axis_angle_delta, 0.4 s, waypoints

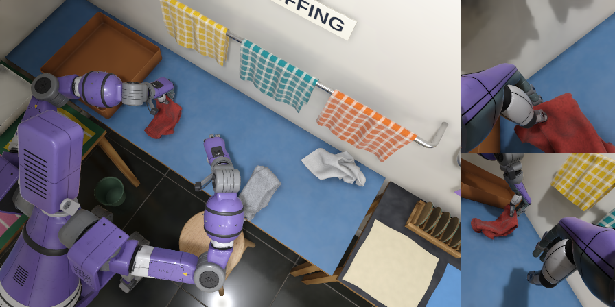R 543 -258 968, 18 21 -96, 64 72 27, 26, tips 15 26 125, 21 67 125, 4 68 125, -12 68 121. L 651 22 880, 7 0 -100, -100 6 -7, 2, tips 15 -36 125, 21 -54 126, 5 -53 127, -13 -48 123. Base. Camera 208 -553 2126, 30 19 -93, 57 -82 1

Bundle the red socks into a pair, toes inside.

right position: 0.0 0.0 0.0; rotation: 0.03 -0.06 -1.00 0.6; gripper: 2.6; thumb: 0.0 0.0 0.0; index: 0.0 0.0 0.0; middle: 0.0 0.0 0.0; ring: 0.0 0.0 0.0
left position: 2.7 -0.2 -2.7; rotation: 0.03 0.99 -0.16 5.8; gripper: 0.0; thumb: 0.5 -4.0 -2.1; index: -0.2 2.5 -1.2; middle: 0.0 1.5 -0.8; ring: 0.0 0.0 -0.1
base: 0.0 0.0 0.0
